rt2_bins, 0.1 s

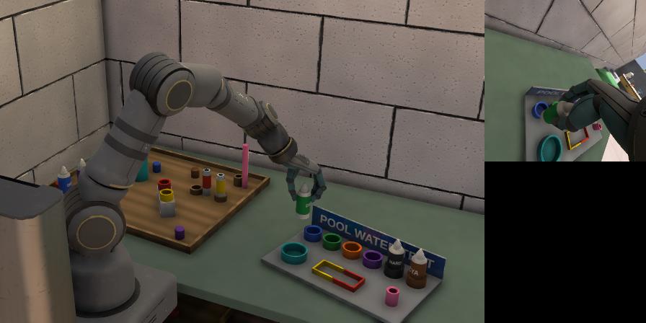R 492 -242 987, 0 0 -100, 48 -88 0, 24, tips 13 20 104, 20 57 105, 6 57 105. Base. Camera -744 -634 1692, 82 36 -44, 41 -91 2

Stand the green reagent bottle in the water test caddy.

0 129 116 122 128 128 128 225 128 128 128 128 128 128 128 128 128 128 128 128
